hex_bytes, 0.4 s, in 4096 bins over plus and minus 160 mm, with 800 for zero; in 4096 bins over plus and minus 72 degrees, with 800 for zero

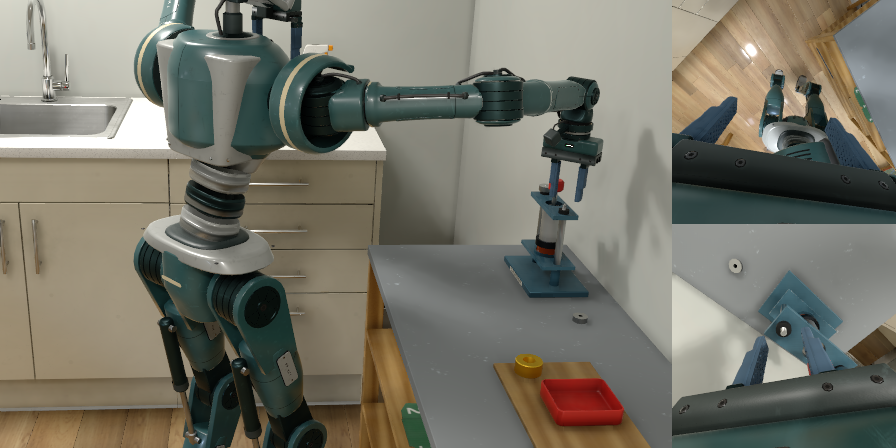R 498 582 1755, 0 100 -1, -85 0 53, 42. L -119 356 1991, 0 100 0, 72 0 -69, 110. Base. Camera 1626, 1 36 93, 100 -4 0

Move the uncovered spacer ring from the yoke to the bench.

7FA7FF8DC801800803A80800800800800800800000800800800
